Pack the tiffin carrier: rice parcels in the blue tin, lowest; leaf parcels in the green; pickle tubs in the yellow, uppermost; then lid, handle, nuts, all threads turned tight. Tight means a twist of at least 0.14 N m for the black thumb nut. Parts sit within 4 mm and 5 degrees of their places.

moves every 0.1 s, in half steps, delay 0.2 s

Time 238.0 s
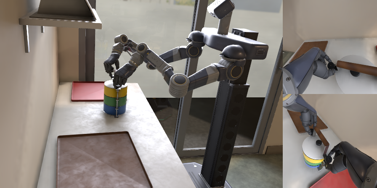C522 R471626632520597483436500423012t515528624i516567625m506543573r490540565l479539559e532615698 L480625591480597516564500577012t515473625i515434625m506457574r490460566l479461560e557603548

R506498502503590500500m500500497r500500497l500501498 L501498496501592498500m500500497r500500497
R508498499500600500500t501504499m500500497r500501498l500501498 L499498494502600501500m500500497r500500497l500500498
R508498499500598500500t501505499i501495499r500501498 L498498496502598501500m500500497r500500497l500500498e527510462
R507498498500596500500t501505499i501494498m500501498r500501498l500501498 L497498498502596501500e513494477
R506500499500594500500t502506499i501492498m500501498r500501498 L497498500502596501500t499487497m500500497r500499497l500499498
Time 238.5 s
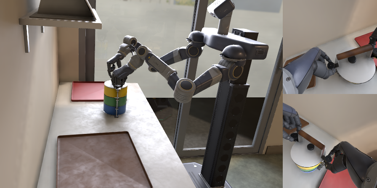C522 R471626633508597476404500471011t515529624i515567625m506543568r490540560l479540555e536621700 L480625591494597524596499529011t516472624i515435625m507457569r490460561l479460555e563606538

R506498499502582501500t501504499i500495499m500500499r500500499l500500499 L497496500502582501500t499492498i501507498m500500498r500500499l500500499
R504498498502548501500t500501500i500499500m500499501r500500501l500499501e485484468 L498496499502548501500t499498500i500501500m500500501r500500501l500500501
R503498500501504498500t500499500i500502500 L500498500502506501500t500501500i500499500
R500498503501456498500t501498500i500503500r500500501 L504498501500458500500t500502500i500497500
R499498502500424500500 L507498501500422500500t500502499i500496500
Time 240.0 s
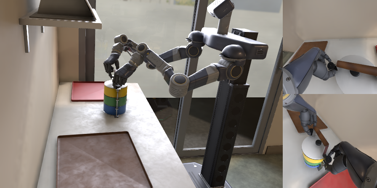C522 R470626632520597483435500424016t515525624i515570625m507543573r491540564l479539558e532615699 L480625591480597517564500577018t516476624i515430625m506457572r490460563l479461559e557603548

R501498498m500501501 L502500501
hold
hold
R501498498i500499500 L503500500500498500500t500499500i500501500
R501500498t500503500i500496500 Lt500496500i500504500
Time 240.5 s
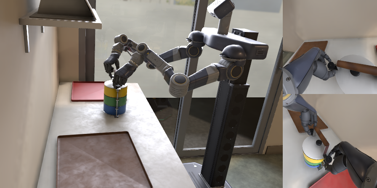C522 R471625632520597483436500423017t515525624i515570625m507543574r490540566l479539559e532615699 L480625591480597517565500576018t515476624i515430625m506456574r490460566l479461560e557603548

R501500498t500504500i500495500 Lt500495500i500505500
Ri500495500 L501500498t499495500i500505500
Rt500499500i500499500 Lt500496500i500501500
Rt501504499i501495499m500500499r500500499l500500499 Lt500499499i500503499
Rt501509498i502491497m500500497r500500497l501500497 Lt501495498i501507498m500500499r500500499l500500499
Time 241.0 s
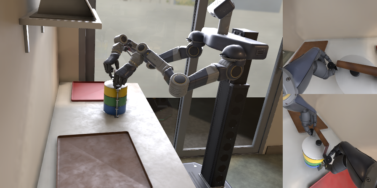C522 R470626632520597483436500423014t515526624i515567626m507544574r490540566l479539559e532614698 L480625592480597516564500577012t515472625i515433626m506456574r490460566l479461560e557603548

Rt501511498i502489497 Lt501491497i502511497m500500497r500500497l501500497
Rm500500497r500500497l501501497 Lt501489497i502512497
R504498498500506500500t501511497m500500497r500500497l501501497 L503498500500508500500i501511497m500500497r500500497l501499497
R504498501500544500500m500500497 L501498498500544500500m500500497r500500497l501500497e518502461
R506500502502584501500m500500497r500501497l500500498 L500498497500584500500m500500497r500500497l500500498
R507498501502598501500 L500498497502600501500m500500497r500500497l500500498
R508498499500598500500m500500497r500501497l500500498 L500500497503600500500e532506452
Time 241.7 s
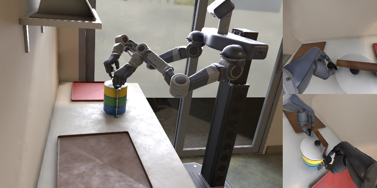C522 R470626632518597481426500433012t515527624i516565625m507544569r490540561l479540554e533616700 L480626592483597519574500567011t515471624i515435625m506456570r490460562l479460556e558603545

R507498498500596500500 L498500499503596500500m500500497r500499498l500499498
R507498498500594500500t504510498m500500497r500501498l500501498e482492461 L497498500502592501500
R507498498502588501500t504508499i501491498l500501499 L497498500502588501500t500491498i502509498m500500498
R504498498502560501500t501503499i500496499m500501500 L497498500502560501500t500496499i501504499m500500501
Rt499499500i500501500m500500502r500499501l500499501 L500498500t500500499i500499500r500501501l500501501
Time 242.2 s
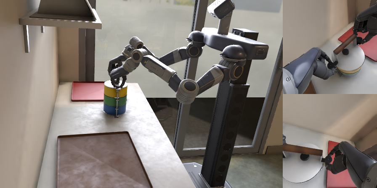C522 R471626632496597474402501518011t513528623i516565625m507544565r490541557l479540552e534620696 L480626591506597525598499482011t516471624i515435625m506456566r490460558l479460553e565605535

R502498501501474498500t499498500 L504498501499474502500t499501500i499497500
R499498502501432498500i500501500e516506545 L506498499499432502500t499500500
R499498502500414500500 L508498499500412500500
R499498502500406500500 L507500501500406500500
R497500500500402500500t500501500 L506500502498404499500
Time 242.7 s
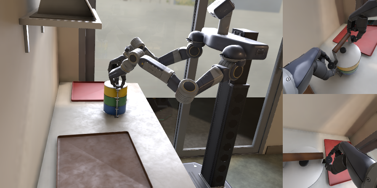C522 R471626632495597475402500520014t513526624i516567625m507544566r490540558l478540552e534620696 L480626591505597525598500480014t516474624i515433625m506456567r491460559l478460553e565605534

R496500499497400500500 L505500504498400499500
R497498498497396500500t502500501m500500503r500500502l501500502 L505500504500396500500t499500500m500500503r500500502l500500502
R500496497497422500500i500496500m499500508r500500508l501499507 L506498502499422502500t499496500i500504500m500501508r499499507l501501506
R502496497497464500500t502502500i500498500 L506496499497464500500
Rt501507498i500493498m500500503r500500504l500500503 Lt500499500i500502500
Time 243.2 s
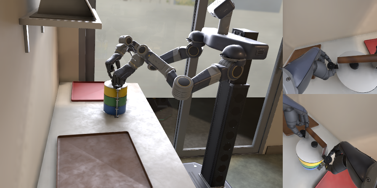C522 R470626632518597481425501434015t513526624i516567625m507544567r490540558l478540553e533616700 L480626592483596520575499566014t516474624i515432625m506456567r491461559l478460554e559603544

Rt501511497i501490497m500500497r500501498l500501498 Lt501497499i501503499m500499500
Rt501511497i501489497r500500497l501500497 L504500498t501492498i502507498m500500497r500500498l500499498
Rm500500497r500500497l501501497 Lt500489497i501509497r500500497l501500497
R504498501502528501500m500500497r500500497l501501498e507508513 L501498498500528500500i501509498m500500497l501500497
R506498502502572501500m500500497l500500498 L501500496501572498500i501509498m500500497r500500497l501500497e530510442
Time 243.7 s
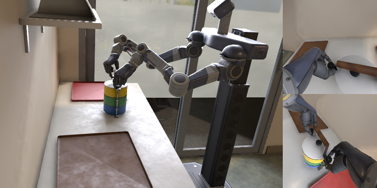C522 R470626632520596483436500423011t514528624i515565625m506544570r490541563l479539557e532614699 L480626592480597516564500577012t516472624i516434625m507456573r490460565l479461559e557602548

R507498501500596500500m500500497r500500497l500500498 L502498494500596500500t500490498i501509498m500500497r500500497
R507498501500598500500 L499498494500598500500m500500497l500500498e536506444
R507498501500594500500m500500497r500501497l500501498 L498498496502596501500m500500497r500499497l500500498
R507498498500592500500 L498498496502592501500
R507498498500590500500 L497498498502590501500m500500497r500499497l500499498
